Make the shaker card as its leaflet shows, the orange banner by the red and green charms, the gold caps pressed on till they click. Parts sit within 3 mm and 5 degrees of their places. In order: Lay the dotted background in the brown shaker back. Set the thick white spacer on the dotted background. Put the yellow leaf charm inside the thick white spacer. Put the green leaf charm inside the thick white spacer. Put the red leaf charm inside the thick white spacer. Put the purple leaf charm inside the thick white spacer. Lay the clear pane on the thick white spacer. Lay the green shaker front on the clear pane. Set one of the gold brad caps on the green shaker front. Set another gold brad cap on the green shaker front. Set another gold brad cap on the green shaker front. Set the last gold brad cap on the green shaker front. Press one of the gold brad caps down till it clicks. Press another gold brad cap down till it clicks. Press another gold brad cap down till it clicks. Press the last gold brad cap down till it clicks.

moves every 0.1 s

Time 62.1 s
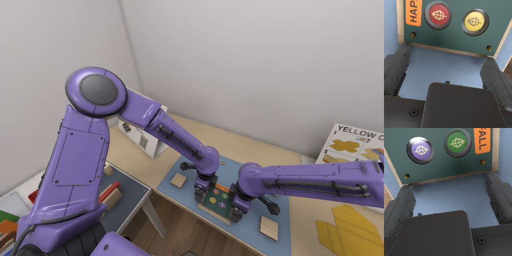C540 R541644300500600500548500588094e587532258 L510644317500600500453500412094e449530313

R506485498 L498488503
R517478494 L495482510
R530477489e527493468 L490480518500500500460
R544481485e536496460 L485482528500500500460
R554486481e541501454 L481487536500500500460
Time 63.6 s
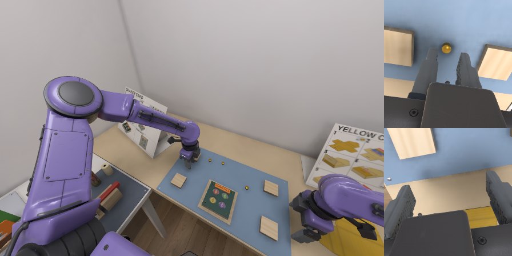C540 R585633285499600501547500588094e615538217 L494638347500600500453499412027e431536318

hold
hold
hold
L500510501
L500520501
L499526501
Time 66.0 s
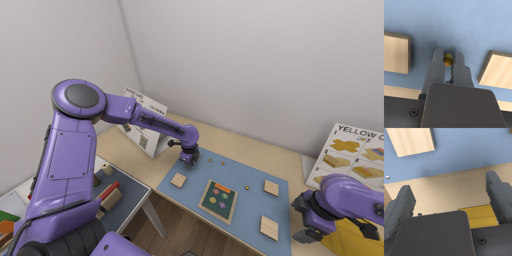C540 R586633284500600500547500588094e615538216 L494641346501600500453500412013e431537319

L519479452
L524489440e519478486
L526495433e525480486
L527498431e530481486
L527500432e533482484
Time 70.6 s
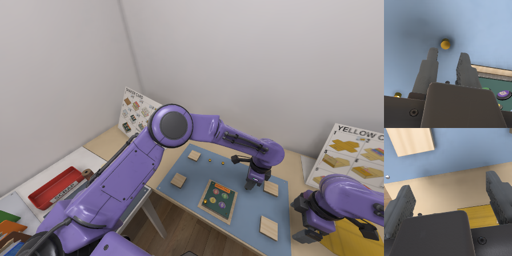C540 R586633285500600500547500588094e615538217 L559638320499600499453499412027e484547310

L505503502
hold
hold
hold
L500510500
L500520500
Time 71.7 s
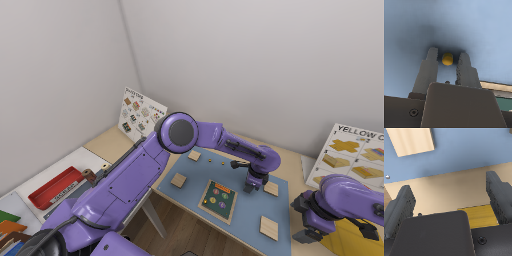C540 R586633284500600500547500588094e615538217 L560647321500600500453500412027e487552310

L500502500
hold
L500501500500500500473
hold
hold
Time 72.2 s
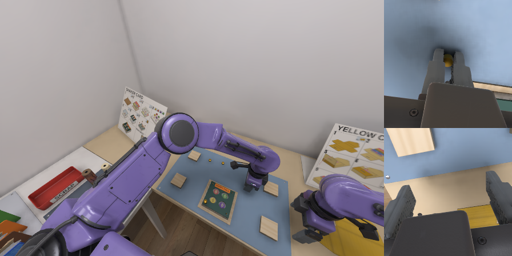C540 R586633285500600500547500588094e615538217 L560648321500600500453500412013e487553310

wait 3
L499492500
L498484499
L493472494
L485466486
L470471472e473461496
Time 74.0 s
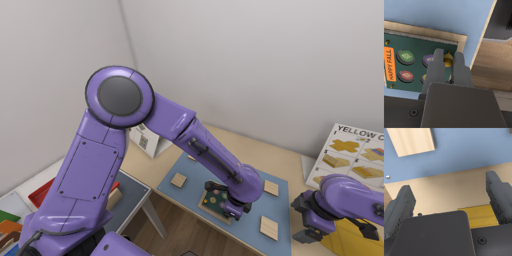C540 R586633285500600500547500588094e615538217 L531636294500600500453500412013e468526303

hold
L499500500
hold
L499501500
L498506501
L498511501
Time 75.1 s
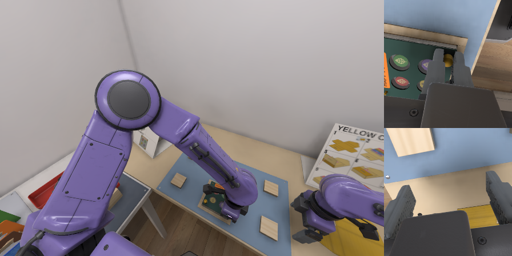C540 R586633285500600500547500588094e615538217 L530642294500600500453500412013e470528303

hold
hold
hold
hold
L499500500500500500514
hold
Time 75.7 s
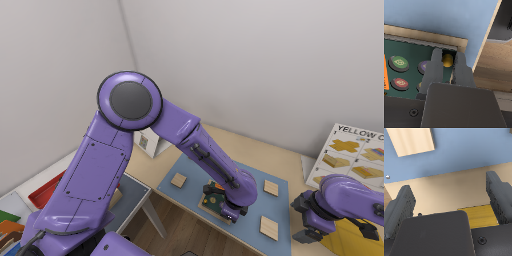C540 R586633285500600500547500588094e615538217 L530642294500600500453500412028e471528303

hold
L500500500
L500496501
L501488502
L502483511
L504482526
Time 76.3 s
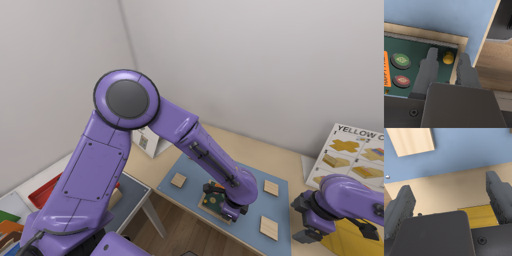C540 R586633285500600500547500588094e615538217 L530640294500600500453500412027e469527303

L506486543
L508491557e486515523
L509495566e489521525
L510498570e492524525
L509500571e496525523
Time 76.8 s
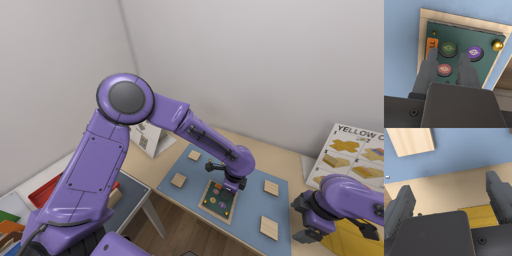C540 R586633284500600500547500588094e615538217 L533636313500600499453499412027e465532311

L510500572e499527522
L510500572e502528520
L510501572e505530518
L509502568e507531515
L508503561
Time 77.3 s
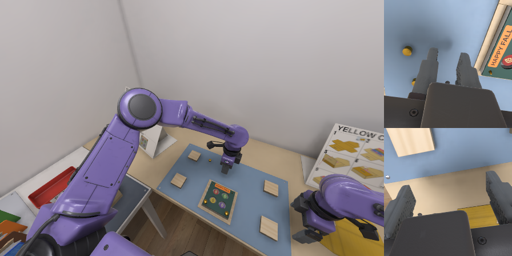C540 R586633284500600500547500588094e615538217 L537636340499600499453499412027e466543318

L507505549
L505506535
L504506522
L502504511
hold
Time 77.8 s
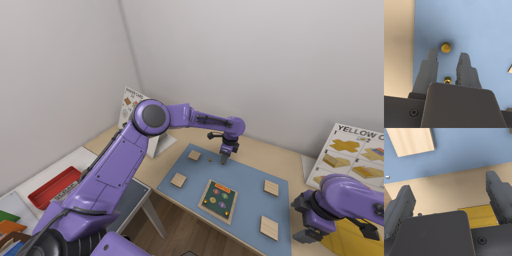C540 R586633284500600500547500588094e615538216 L539638354500600499453499412027e469551321

hold
hold
L500511500
L499520501
L499527501
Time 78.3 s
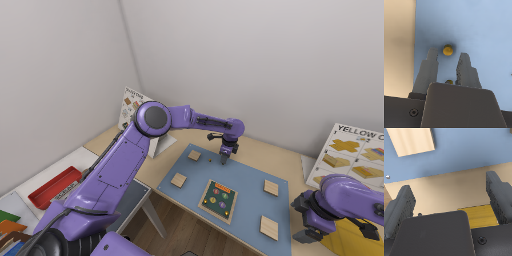C540 R586633285500600500547500588094e615538217 L539641354500600500453499412027e469552321

L499525501
L500518500
L500511499
hold
L500502500
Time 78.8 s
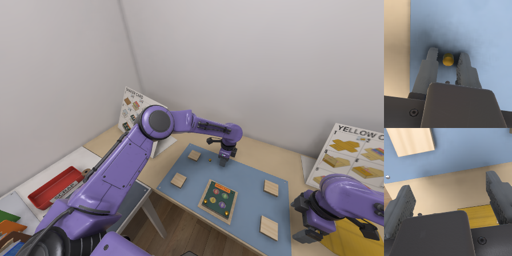C540 R586633285500600500547500588094e615538217 L539647354500600500453500412027e470555322

hold
L500501500500500500473
hold
hold
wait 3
L500494500
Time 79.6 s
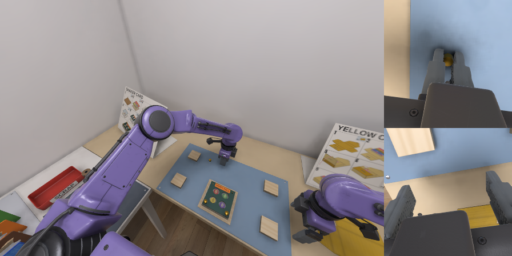C540 R586633285500600500547500588094e615538217 L539647354500600500453500412013e471555322

L500486499
L500475495
L500468488
L501470471e490474493
L502477455
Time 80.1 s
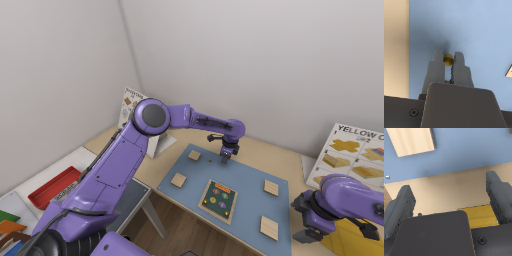C540 R586633284500600500547500588094e615538217 L539639350500600500453500412013e469550320

L503487442
L503494436500500500500
L504498433
L503500434
L503500439
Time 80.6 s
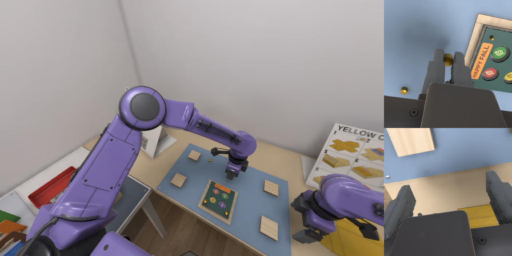C540 R586633285500600500547500588094e615538217 L540636327500600501453501412013e469540315

L502500447
L501500459
L501500471
L500500483
Le500500500
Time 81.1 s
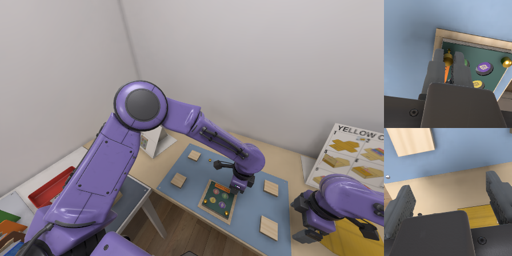C540 R586633285500600500547500588094e615538217 L541636313500600500453500412013e471534309

L500500497
hold
hold
hold
L499506501
L498511501
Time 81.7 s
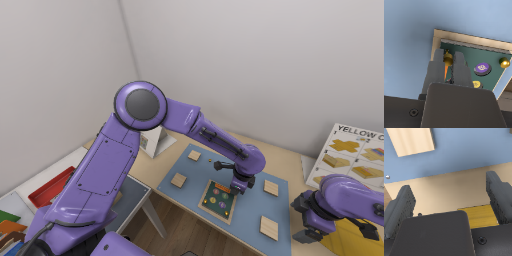C540 R586633285500600500547500588094e615538217 L541637313500600500453500412013e471535310

L498515502
L499514501
L499512501
L500509500
L500506500
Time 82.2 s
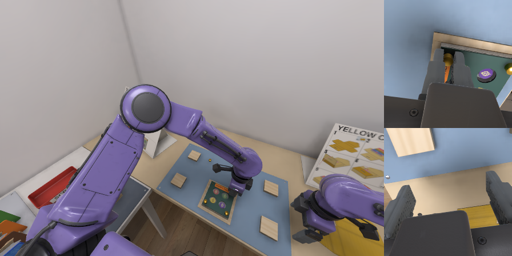C540 R586633285500600500547500588094e615538217 L540641313500600500453500412013e472537311

hold
hold
hold
L500501500500500500514
hold
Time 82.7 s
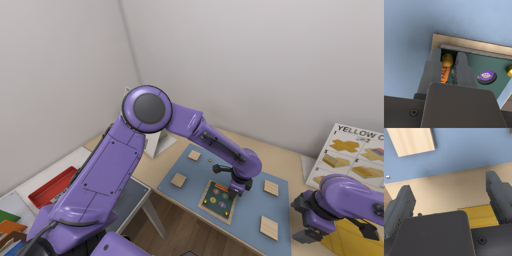C540 R586633285500600500547500588094e615538217 L540642313500600500453500412027e473537311

hold
hold
L499495500
L499488501
L496482510
L490482524
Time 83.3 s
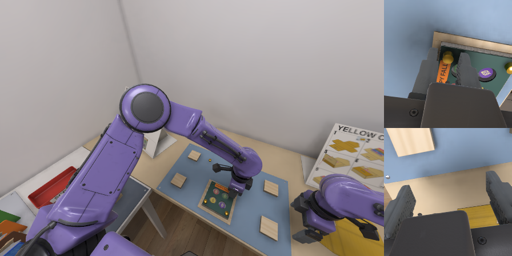C540 R586633285500600500547500588094e615538217 L540640314500600500453500412027e472536310

L484486539
L478491552
L475496560
L473498564e472515521
L473499565
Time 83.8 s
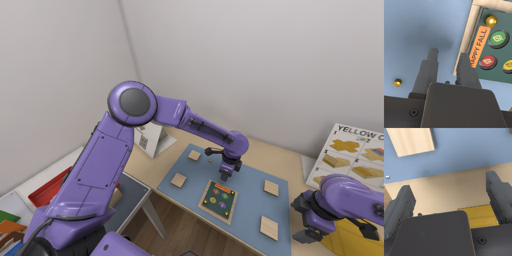C540 R586633284500600500547500588094e615538217 L533636331500600500453500412027e463538316

L473501565
L474502562
L477503556
L481505545
L487506532
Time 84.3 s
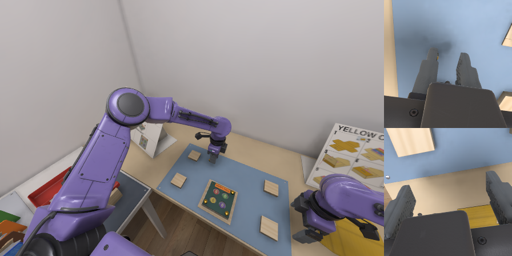C540 R586633284500600500547500588094e615538216 L524637353500600500453500412027e456544322

L492506520
L496504510
hold
L499501501
hold
hold
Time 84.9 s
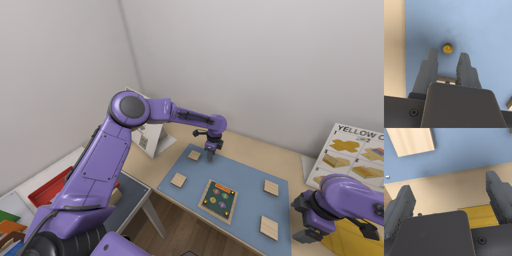C540 R586633285500600500547500588094e615538217 L522638359500600500453500412027e455547323

L499510501
L499520501
L499526501
L499525500
L500519500
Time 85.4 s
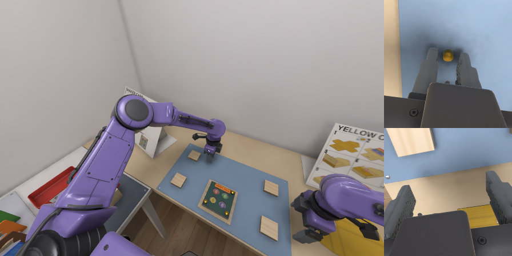C540 R586633284500600500547500588094e615538216 L522645359500600500453500412027e457549324

L500511500
hold
L500502500
hold
L500500500500500500473
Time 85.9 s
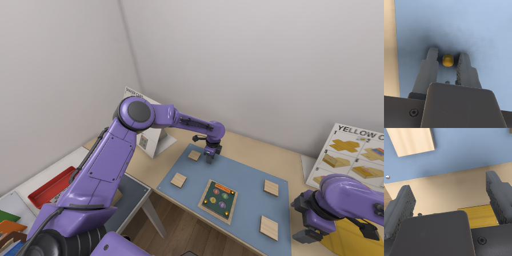C540 R586633285500600500547500588094e615538217 L522647359500600500453500412027e457551325

L500500500
hold
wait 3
L500493500
L500485499
L500474493e490486496
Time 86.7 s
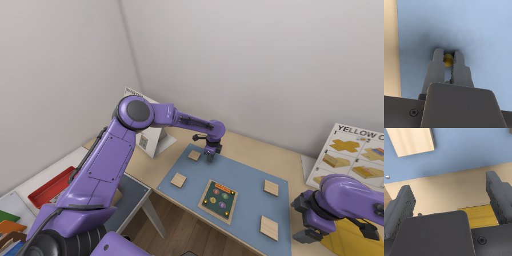C540 R586633284500600500547500588094e615538216 L522645359500600500453500412013e457550324

L499468483
L499471465
L499479448
L499489435
L500495429
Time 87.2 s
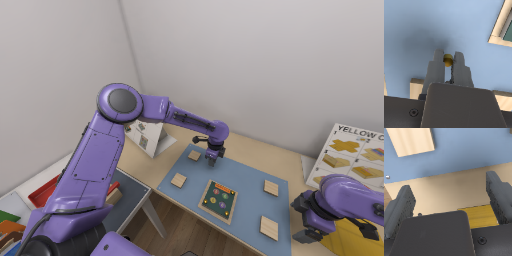C540 R586633285500600500547500588094e615538217 L522637344500600501453501412013e453541320

L499499433
L499500441e502480485
L499501455e502487489
L499500468
L499500481
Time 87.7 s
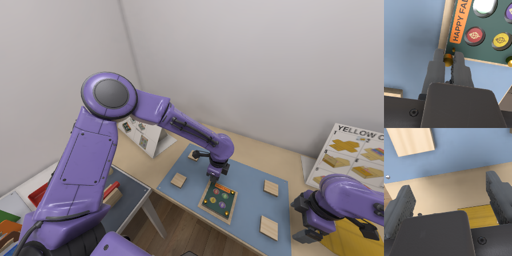C540 R586633285500600500547500588094e615538217 L521637325500600500453500412013e454533315

L500500490
hold
hold
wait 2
L499505501
L498511501
